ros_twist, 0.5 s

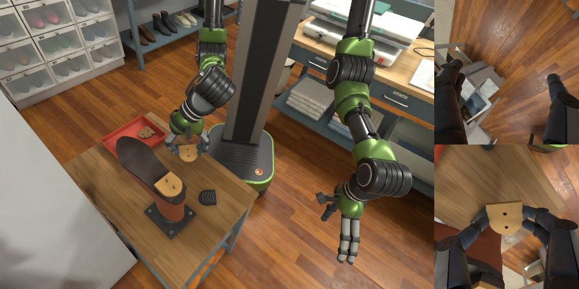R 561 -215 185, 0 2 -100, -31 95 2, 51, tips 0 -36 146, 12 32 147, -12 32 147. L 727 221 121, 48 0 -88, -88 0 -48, 126, tips 0 75 145, 12 -74 147, -12 -74 147. Base. Camera 979 -114 743, -63 -3 -77, -13 99 7

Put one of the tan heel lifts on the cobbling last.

right_twist: {linear: {x: 0.162, y: -0.001, z: 0.167}, angular: {x: 0.00, y: 0.00, z: 0.88}}
right_gripper: {position: 0.037}
right_thumb: {thumb_x: 0.000, thumb_y: 0.000, thumb_z: 0.000}
right_index: {index_x: 0.000, index_y: 0.000, index_z: 0.000}
right_middle: {middle_x: 0.000, middle_y: 0.000, middle_z: 0.000}
left_twist: {linear: {x: 0.000, y: 0.000, z: 0.000}, angular: {x: 0.00, y: 0.00, z: 0.00}}
left_gripper: {position: 0.126}
left_thumb: {thumb_x: 0.000, thumb_y: 0.000, thumb_z: 0.000}
left_index: {index_x: 0.000, index_y: 0.000, index_z: 0.000}
left_middle: {middle_x: 0.000, middle_y: 0.000, middle_z: 0.000}
cmd_vel: {linear: {x: 0.000, y: 0.000}, angular: {z: 0.000}}
